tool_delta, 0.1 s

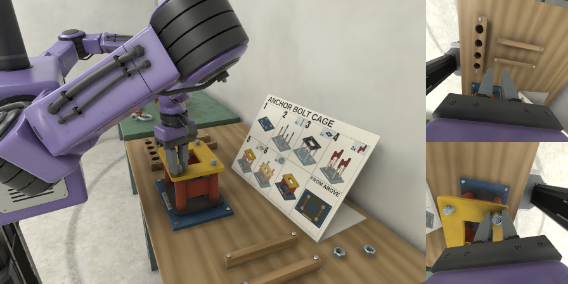R -95 373 634, 0 100 0, -74 0 -67, 23. L -172 326 1017, 0 100 0, 93 0 37, 20. Base. Camera 538, 0 43 90, 100 1 0

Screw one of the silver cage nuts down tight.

R499500500500500498477 L500500500 B500500500
